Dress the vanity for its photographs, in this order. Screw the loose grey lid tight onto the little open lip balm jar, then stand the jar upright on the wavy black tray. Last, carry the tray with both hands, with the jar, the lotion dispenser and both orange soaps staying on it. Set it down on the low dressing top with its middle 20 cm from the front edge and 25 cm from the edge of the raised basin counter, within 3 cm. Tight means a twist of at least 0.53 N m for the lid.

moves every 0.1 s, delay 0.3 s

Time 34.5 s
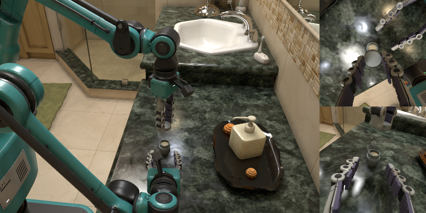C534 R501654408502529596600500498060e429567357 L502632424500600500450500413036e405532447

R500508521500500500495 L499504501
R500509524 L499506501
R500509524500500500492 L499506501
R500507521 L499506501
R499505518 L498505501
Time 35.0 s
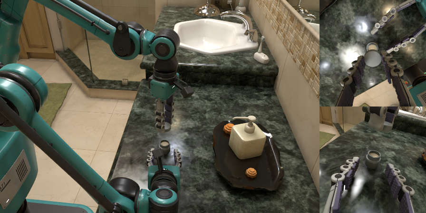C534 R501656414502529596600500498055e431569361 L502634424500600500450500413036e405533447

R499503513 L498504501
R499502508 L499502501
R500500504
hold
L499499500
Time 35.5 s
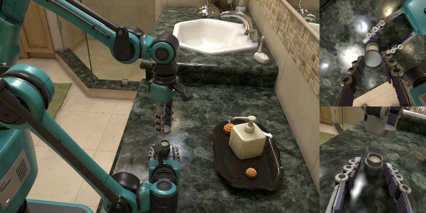C534 R502659421502529596600500498052e432570364 L501637424500600500450500413036e406533447

R499499500500500500460
R499499500500500500460
R499499500500500500460
hold
R499499500500500500461
hold
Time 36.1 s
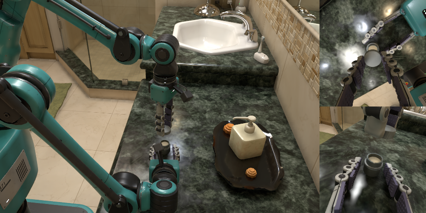C534 R502659422502529596600500498052e432571364 L502637424500600500450500413036e406533447

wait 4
L499502500
L499506500
L499514500
L499520500
L500524500
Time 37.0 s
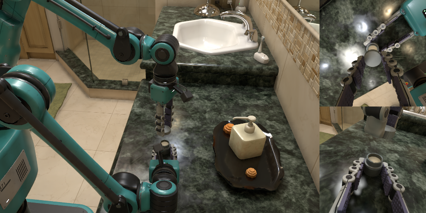C534 R502659422502528596600500498036e432571364 L501638424500600500450500413036e407533447

L500525500
L500520500
L499515500
L499509500
L499505500500504500500
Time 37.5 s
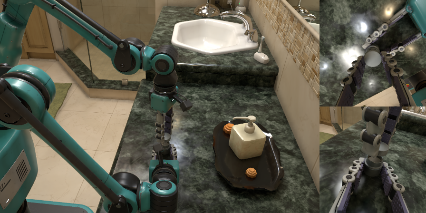C534 R502659422502528596600500498036e432571364 L502647424500600500450500413036e411536446

L499502500500523500500
L499502500500545500500
L499502500500562500500
L500502500500570500500
L500502500500572500500
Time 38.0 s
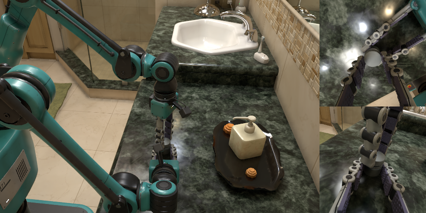C534 R502659422502528596600500497036e432571364 L502650424500600500440500420036e412537446

L499502500500573500500
L499502500500572500500
L499502500500572500500
L499502500500572500500
L499502500500573500500
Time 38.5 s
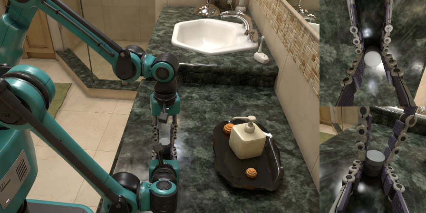C534 R502659422502528596600500497036e432571364 L502650424500600500400501506036e412537445

L499502500500573500500
L499502500500573500500
L499502500501572500500
L499502500501572500500
L499502500501572500500
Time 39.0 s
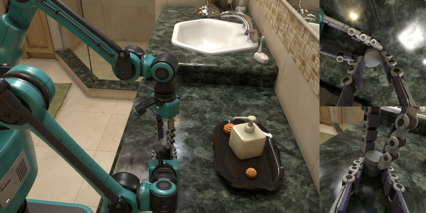C534 R502659422502528596600500497036e432571364 L502650424501600500445501583036e412537446

L499501500501573501500
L499501500501573501500
L499501500501573500500
L499501500501572500500
L499501500501572500500
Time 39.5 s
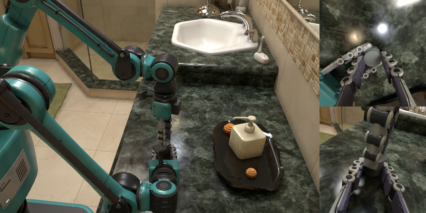C534 R502659422502528596600500497036e432571364 L502650424501600500543500590036e412537445

L499501500501572500500
L499501500501573500500
L499501500500573500500
L499501500500569500500
L499501500500551500500
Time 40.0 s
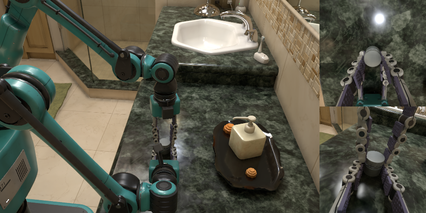C534 R502659422502528596600500497036e432571364 L502651424501600500600499510036e413537445

R499499500
L499501501501513500500
hold
hold
hold
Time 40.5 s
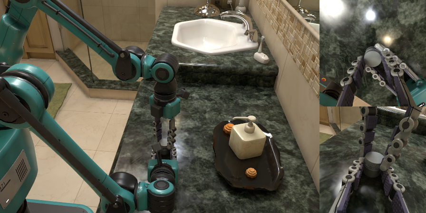C534 R502659422504528596600500495036e432570364 L502651424500600499576499435036e413537445

L500501501500503500518
hold
L500501501
hold
L499496500
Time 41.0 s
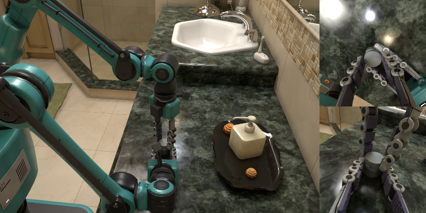C534 R502659422503528596600500496036e432570364 L502651424500600499574499433044e413537445

L499491500501499500500
L499480500501494500500
L499467500500486500500
R501497500 L499457501499476499495
R504495498 L501454503499466499500
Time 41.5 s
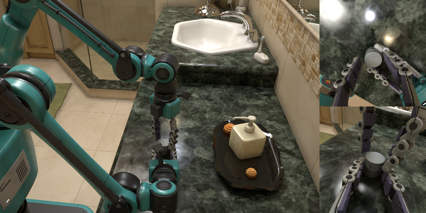C534 R502659422502528596600500498036e432571364 L502650424500600500574500432054e413537445

R510490496 L504461505497460498489
R516484494500501500500 L509473509495458496500
R522481492499504500500 L513486513492458494495
R526482490499509500500 L516495516490459492500
R528485488499515500500 L517500517488459492494
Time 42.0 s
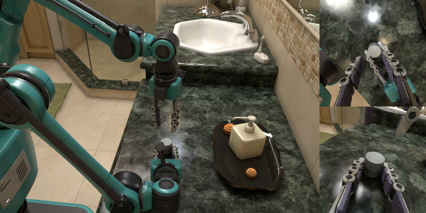C534 R504658421502529596600500498036e432570364 L503634425502600498594498467043e406533447

R528489487499520500500 L517502518487460493500
R528491487498523500500 L517502518486460494500
R527493487498524500500 L518502518485461495500
R527493487499524500500 L518502518483461495500
R527493487499524499500 L518502517482462496500
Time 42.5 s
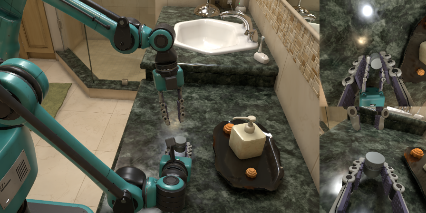C534 R515652416518530594598501481036e430567363 L510633432516598488596488526032e403531452

R527493487500524499500 L517502518481462497497
R527492487500524499500 L517502518480463498497
R527493486500524499500 L517502518479463499500
R527493485501524499500 L518502518477464500500
R526493486501524499500 L518502517477465501500
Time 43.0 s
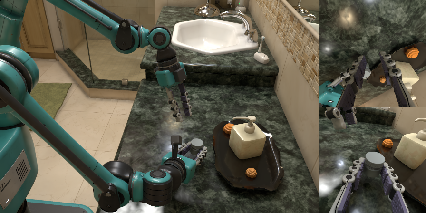C534 R527650411548532582586500449036e426561364 L517635439531592477566497575030e403531456

R525493487501523498500 L517502516476467502500
R521493489501520498500 L514501514479472502500
R516494491501515498500 L510500511484479501500
R509495494501510499500 L506499507490487501500
R504496496501505499500
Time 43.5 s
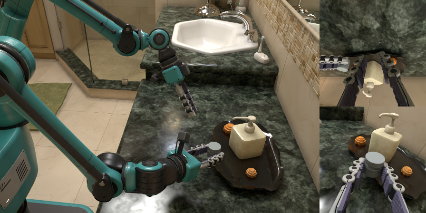C534 R539647405574530560563500422036e424557368 L526636447545582466517529594029e407533461

hold
hold
hold
R503500501
R507501501
R514504502
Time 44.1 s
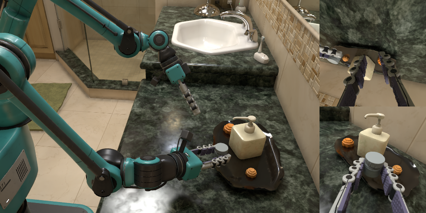C534 R542647403580529553556500417036e424557369 L527637449549580464506538592029e408533462

R519507502
R520511502
R517514501
R511515500
R505514500
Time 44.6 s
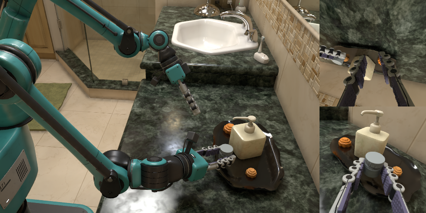C534 R547649404580529553556500417036e426560369 L527637449549580464506538592029e408533462

R501509500
R500505500
R499501499
hold
hold
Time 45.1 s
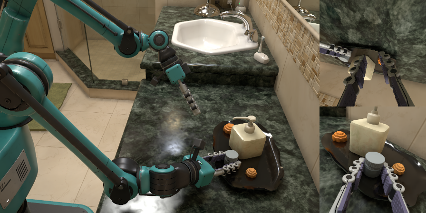C534 R551655404580528553556500417036e430567370 L527637449549580464506538592029e408533462

R499499499499500500514
hold
hold
hold
hold
hold
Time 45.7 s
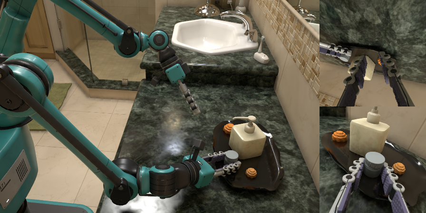C534 R551655404580528553556500417040e430567370 L527637449549580464506538592029e408533462

R497498499 L500499500498498500500
R494496497 L502499502496495500500
R489491494 L505499505491490501497
R484485489499500500497 L508500509485484502500
R481481486495498498492 L512500512479479503496
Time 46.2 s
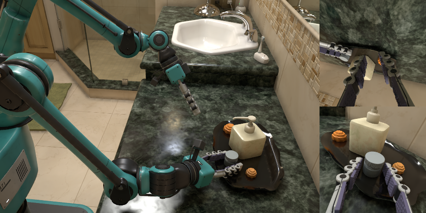C534 R550655404580528553556500417050e430567370 L528637449549579464505539592029e408533462

R481481485488496496500 L515501514475476504500
R483484485480493493494 L516501516473474505500
R486486485473491490500 L516502516472475506500
R489489486468489488494 L516504514473477506500
R490490486465487487500 L516508510476481505500
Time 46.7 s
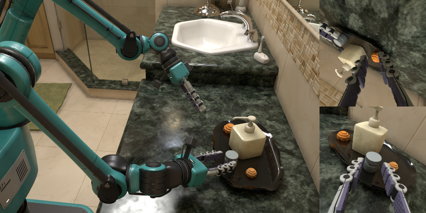C534 R544650400579531553558492419039e426560368 L532637453556572458481560578025e411536465

R490490486464486487495 L515513505482486504500
R490490485464485488500 L514519498489491503500
R490490486465484488500 L512520495494495501500
R490490486465483488500 L509517494498498500500
R490490486465482489500 L505510496
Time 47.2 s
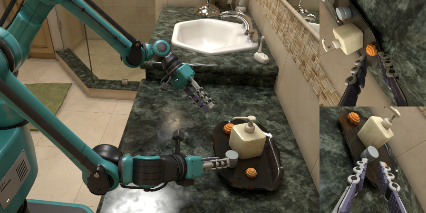C534 R540646394577542549564448444024e420552366 L539641457564561453457579544025e418542470

R490490486466481489500 L502504497
R491491487467481490500
R492494488470481491500
R495501491475484493500
R499509495482489495500
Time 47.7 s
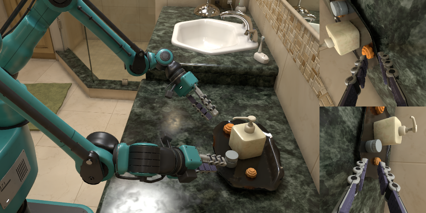C534 R535642388572554543560420500024e412544365 L543647456565560453456580540025e424547470

R502515498489493497500
R503515501 L499498500
R502511501
hold
hold
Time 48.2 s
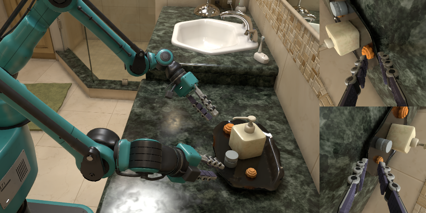C534 R535646386569560540552420530024e412544365 L543648456565560453456580540025e424547470

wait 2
R501501501 L501500498
R504503502 L504503496
R509508505 L508507492
R513511507 L512511490
R514512508 L513512490
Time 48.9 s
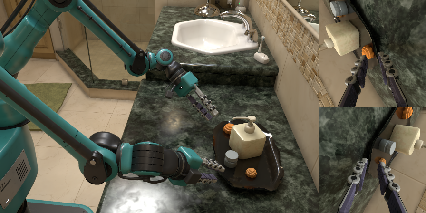C534 R536647386569560540552420531024e414545365 L543648456565560453456580540025e424547470

R514511508 L513511490
R512509507 L511509491
R510508505 L509507491
R507506504 L507506494
R505504503500501500490 L505504496500500500489
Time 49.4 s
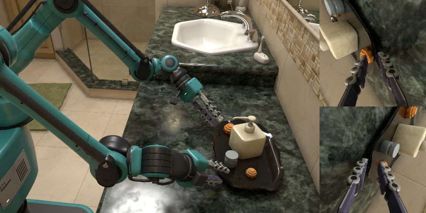C534 R541653389569560540552420531024e419551366 L548653452565560453456580540025e429552469

R501502501 L501502499
R499502499500500500476 L499502500500500500475
R497501499 L497502501
R497501499 L498502501
L497499500
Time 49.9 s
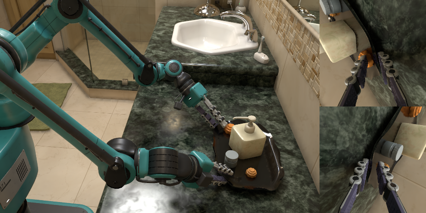C534 R544656390569561539553420530011e421554367 L551655450565560452456580540022e431554468

R497498499 L497497500
hold
hold
hold
hold
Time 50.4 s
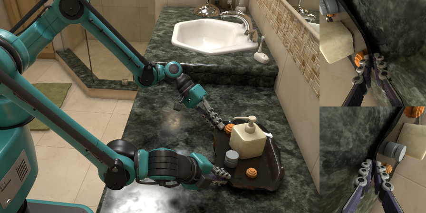C534 R543657390569561539553421530006e422554367 L550657450564560453455580540006e431555468

L499496500
L498495500
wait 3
R498494500 L499492500
R498489500 L499487500
R498480500 L498479500
R498473500 L497472501
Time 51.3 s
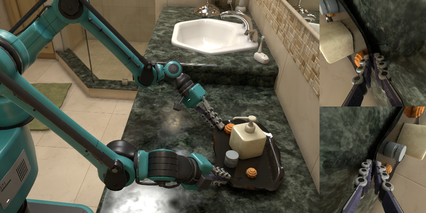C534 R543657390569561540553421530006e422554367 L550657450564561453454579540006e431555468

R494470504 L492468506499501497500
R488472510 L487471512
R479479520 L478479522
R471487529 L471487530
R465494535 L465493537
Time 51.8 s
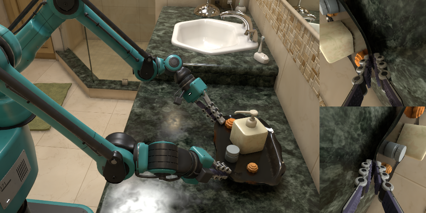C534 R543650391568561540553421530006e418550367 L550650451564561453454579541006e428550468

R462497539 L462496540
R461498539 L461497541
R460498539 L461497541
R460498539 L461498541
R459498539 L461498541
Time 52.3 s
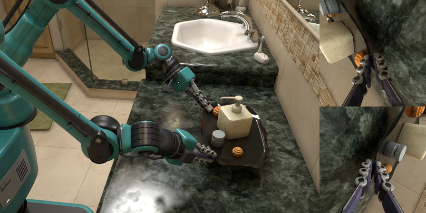C534 R531646404569561539553421530006e409542374 L537645465564560453455580540006e419543474

R460498540 L461498541
R460498540 L461498541
R460498539 L461498541
R459498539 L461498541
R460498539 L462498541
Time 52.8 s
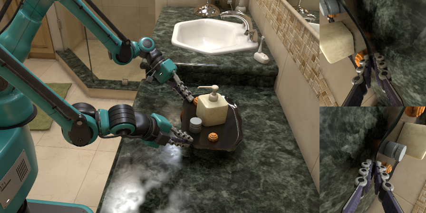C534 R517646420569561539553421530006e404538380 L523646480564560452455580540007e414541480

R461499538 L463499540
R466503533 L467503535
R471508526 L473508528
R481515516 L483515518
R489519508 L491519510
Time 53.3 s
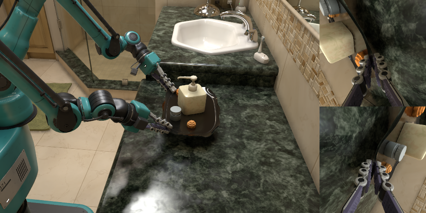C534 R500647438569561539553421530006e396535389 L506646498564560452455580540007e406539489

R495520502 L497519504
R497516500 L499516501
R497511498 L499510500
R497505498 L499505500
hold
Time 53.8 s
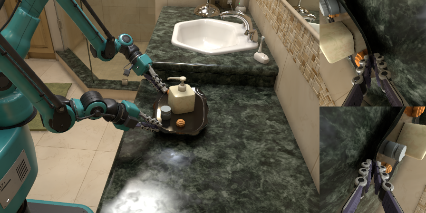C534 R494654444569561539553421530006e401539394 L500654505564560452455580540007e409544494

R498499498 L500499500
hold
L500498500
hold
hold
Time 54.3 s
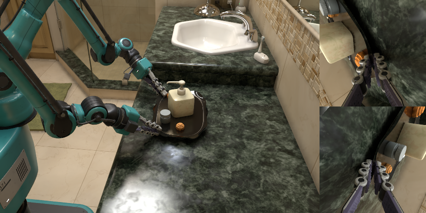C534 R494657444569561539553421530006e402541394 L500657505564560452455580540006e410545495

R499499499500499499510 L501498499501500499510
R499498499500499499518 L501497499501500499518
R500497499 L502496498
R501496500 L502495498
hold
R500497500 L499495498
R497496498 L497494499
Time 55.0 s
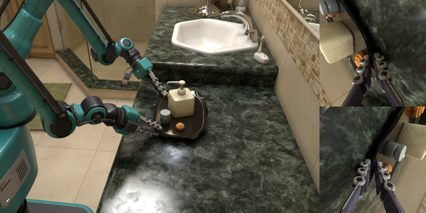C534 R494657444569561539552420530019e402541394 L501657505564561452454580540006e410545495

R494493496500500500512 L494492502500500498525
R488488493 L489488507
R484481491500500500529 L485481510500500500518
R479470488 L481470513
R477460486500500500509 L478460514500500500512
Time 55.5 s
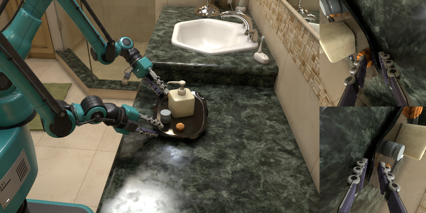C534 R494656444569560540552420531024e401540394 L500655504564560452455580540035e409544495

R475453486 L477453515
R477451487 L478451515
R481459489 L483459512
R487470492 L488470508
R493483495 L493483504
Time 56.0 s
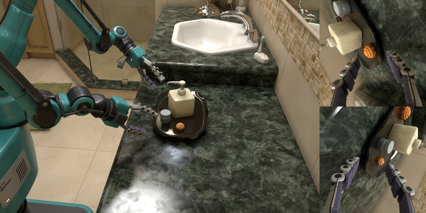C534 R485642439569561539553421531060e383528384 L492641511564560452455580540060e397535490

hold
hold
hold
hold
hold
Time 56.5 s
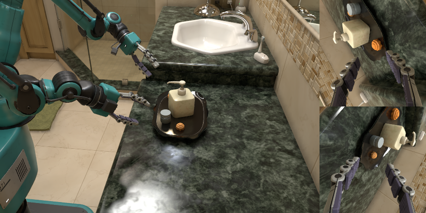C534 R481632437569561539552421531060e374524380 L488632514564560452455580540060e392532488

hold
L500499498
hold
hold
hold
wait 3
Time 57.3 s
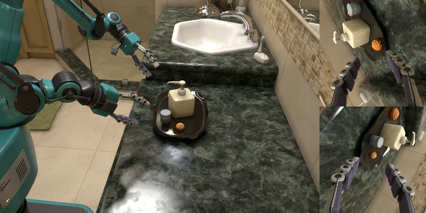C534 R481632437569561539552420531060e374524380 L489632513564560452456580540060e392532488

hold
hold
hold
hold
hold
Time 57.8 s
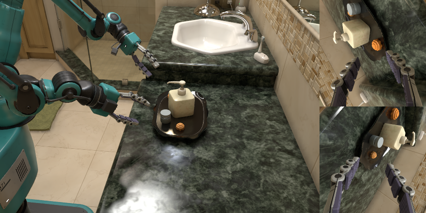C534 R481632437569561539552420531060e374524380 L489632513564560452456580540060e392532488

done
